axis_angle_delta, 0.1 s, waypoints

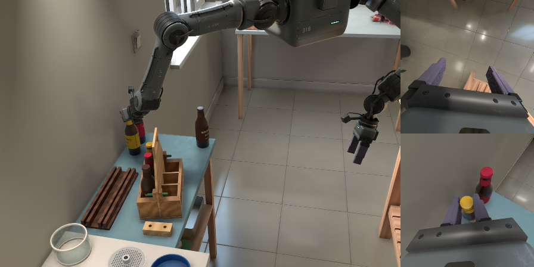R -238 -718 186, -78 -7 -63, -9 100 0, 30. L 378 -33 122, 6 -35 -94, -81 53 -25, 94. Camera 1255 -1037 1074, -76 33 -56, 43 90 -6

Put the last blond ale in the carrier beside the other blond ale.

right position: 0.0 0.0 1.5; rotation: 0.26 -0.95 -0.18 0.6; gripper: 1.8
left position: -0.1 0.0 0.0; rotation: -0.01 0.00 1.00 0.6
